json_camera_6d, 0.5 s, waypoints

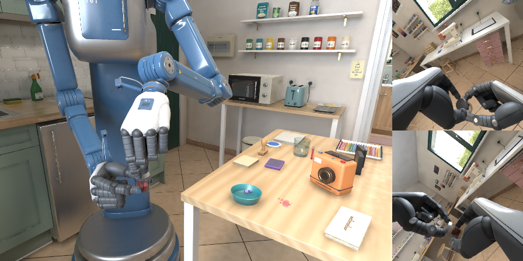R -150 144 664, 94 7 -34, -35 26 -90, 16, tips 21 41 176, 21 93 178, 9 64 89, -14 61 79, -31 59 72. L -143 97 643, -1 96 28, 10 -28 95, 17, tips 22 -38 176, 21 -91 179, 9 -62 98, -14 -58 87, -30 -56 79. Camera 1239, 1 -96 -28
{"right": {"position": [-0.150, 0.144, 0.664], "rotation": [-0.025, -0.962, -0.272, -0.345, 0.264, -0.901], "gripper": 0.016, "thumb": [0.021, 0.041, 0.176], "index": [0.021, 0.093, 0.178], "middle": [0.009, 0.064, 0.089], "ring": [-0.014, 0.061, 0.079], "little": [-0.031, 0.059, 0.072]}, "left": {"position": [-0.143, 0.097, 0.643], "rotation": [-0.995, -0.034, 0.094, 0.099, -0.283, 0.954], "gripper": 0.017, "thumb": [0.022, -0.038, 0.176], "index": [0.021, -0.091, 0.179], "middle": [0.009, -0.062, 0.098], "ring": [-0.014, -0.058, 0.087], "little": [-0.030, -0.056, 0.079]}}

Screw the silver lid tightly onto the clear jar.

{"right": {"position": [-0.149, 0.143, 0.663], "rotation": [-0.025, -0.963, -0.270, -0.344, 0.261, -0.902], "gripper": 0.001, "thumb": [0.024, 0.057, 0.172], "index": [0.024, 0.076, 0.174], "middle": [0.009, 0.064, 0.089], "ring": [-0.015, 0.061, 0.079], "little": [-0.030, 0.059, 0.073]}, "left": {"position": [-0.145, 0.097, 0.645], "rotation": [-0.614, -0.241, 0.752, 0.789, -0.157, 0.594], "gripper": 0.003, "thumb": [0.022, -0.045, 0.175], "index": [0.022, -0.085, 0.177], "middle": [0.008, -0.062, 0.099], "ring": [-0.015, -0.058, 0.088], "little": [-0.030, -0.056, 0.080]}}
